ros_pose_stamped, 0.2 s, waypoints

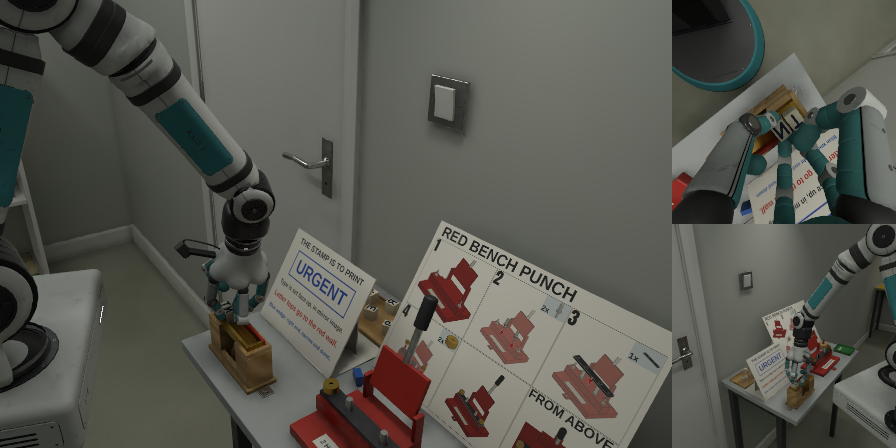R 375 210 109, -14 22 -96, 93 37 -5, 18, tips 0 -23 152, 25 -8 108, 8 12 147, -7 12 147, -26 -9 108. Base. Camera 322 -639 687, 25 86 -44, 96 -27 2
pose: {position: {x: 0.3747, y: 0.2099, z: 0.1089}, orientation: {x: -0.560, y: -0.818, z: -0.053, w: 0.121}}
gripper: {position: 0.0180}
thumb: {thumb_x: 0.0000, thumb_y: -0.0234, thumb_z: 0.1520}
index: {index_x: 0.0255, index_y: -0.0082, index_z: 0.1083}
middle: {middle_x: 0.0076, middle_y: 0.0116, middle_z: 0.1472}
ring: {ring_x: -0.0072, ring_y: 0.0116, ring_z: 0.1475}
little: {little_x: -0.0255, little_y: -0.0086, little_z: 0.1084}
base: {forward: 0.0000, left: 0.0000, turn_left: 0.000}

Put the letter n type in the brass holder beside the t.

pose: {position: {x: 0.3740, y: 0.2124, z: 0.1091}, orientation: {x: -0.560, y: -0.818, z: -0.054, w: 0.121}}
gripper: {position: 0.0029}
thumb: {thumb_x: 0.0000, thumb_y: -0.0120, thumb_z: 0.1477}
index: {index_x: 0.0259, index_y: -0.0079, index_z: 0.1082}
middle: {middle_x: 0.0042, middle_y: 0.0054, middle_z: 0.1444}
ring: {ring_x: -0.0032, ring_y: 0.0045, ring_z: 0.1437}
little: {little_x: -0.0256, little_y: -0.0086, little_z: 0.1090}
base: {forward: 0.0003, left: -0.0001, turn_left: 0.000}
